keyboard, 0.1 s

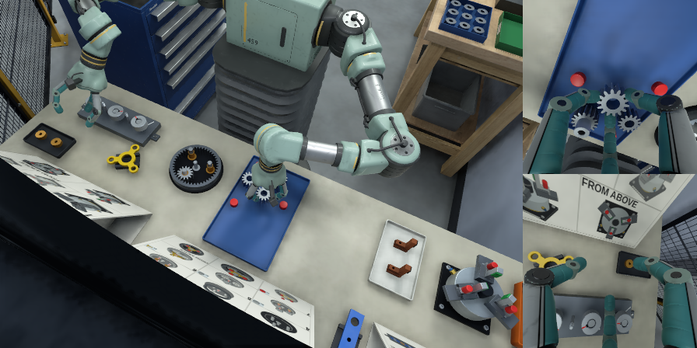R -457 734 631, -41 81 -42, -74 -3 67, 77, tips 0 -46 146, 40 23 146, -40 23 147. L 71 844 459, 0 100 0, -81 0 -59, 36, tips 0 32 146, 20 -11 146, -21 -11 146. Base. Camera 896, 6 85 52, 100 -7 0

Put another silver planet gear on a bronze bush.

L> a8 r10 w4 e1 x15
